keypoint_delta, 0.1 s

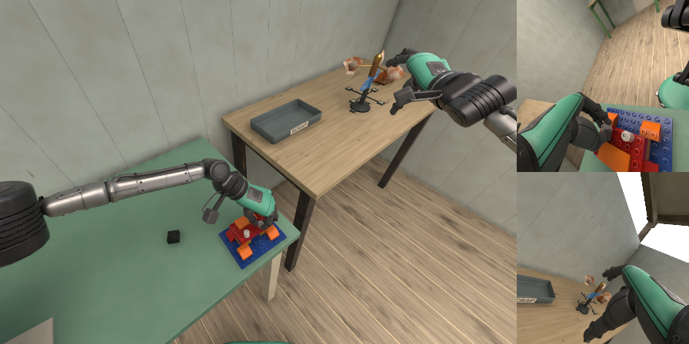R 331 257 527, 0 75 67, 0 -67 75, 96, tips 15 -12 123, 24 106 124, 7 106 125, -10 40 66, -22 39 60. L 7 554 325, 3 100 6, -99 2 17, 6, tips 15 -34 124, 24 -53 125, 6 -56 125, -10 -43 56, -22 -42 51. Base. Head 0 43. Camera 621, 0 73 68, 100 0 0

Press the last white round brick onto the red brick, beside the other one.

R500500501500498504500504497t500500500i500500500m500500500r500500499l501500500 L500500500505500500496501501t500501500i501499500m500500500r500500500l500500500 B500500500 E499499
